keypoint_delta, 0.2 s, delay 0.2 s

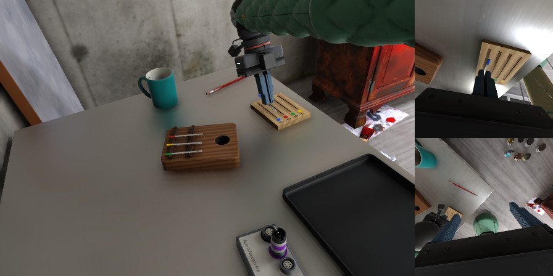R 72 169 933, 0 100 0, 24 0 97, 110. L 109 404 647, 16 93 -33, 90 0 44, 3. Camera 1314, -7 62 78, 99 11 0

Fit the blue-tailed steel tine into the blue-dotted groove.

R500500500500500500500500500 L499515500495500496503500500
